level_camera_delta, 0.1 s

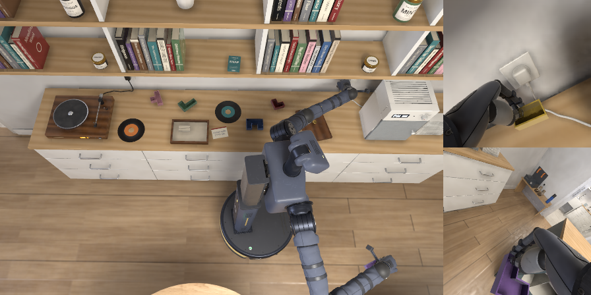R 801 1712 159, 0 100 0, 93 0 37, 0, tips 15 39 124, 24 52 126, 7 53 126, -10 43 56, -22 42 51. L 801 1734 1227, 13 97 21, 3 21 -98, 0, tips 15 -40 125, 24 -53 126, 6 -54 125, -10 -41 58, -22 -41 52. Base. Camera 1829, 0 91 42, 100 0 0

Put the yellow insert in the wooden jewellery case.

R500500500500500500501t503517493i498491497m499492496r500500500l501499501 L493497490499505499500t502483493i498508497m500508496r500499498l500499499 B500500500
